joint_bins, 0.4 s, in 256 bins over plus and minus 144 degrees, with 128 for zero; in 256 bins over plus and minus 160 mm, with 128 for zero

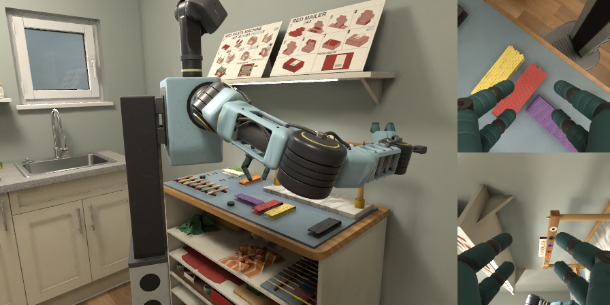R joints 41 68 -52 101 -9 28 -100, 569 -178 1213, 55 83 0, 0 0 -100, 45, tips 19 -31 131, 19 31 131, -19 31 131, -19 -31 131. L joints 5 63 -19 130 82 -85 17, 326 195 1026, -10 -41 -91, -90 43 -9, 41, tips 19 29 131, 19 -28 131, -19 -28 131, -19 29 131. Torso joints 842. Base. Camera -85 -911 1368, 25 95 -20, 96 -26 -2

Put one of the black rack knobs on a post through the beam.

128 128 128 128 128 128 128 105 128 128 128 128 128 128 128 128 128 128 128 128 119 128 128 115 139 123 101 95 128 128 128 128 128 128 128 128 128 128 128 128 128 128 128 128
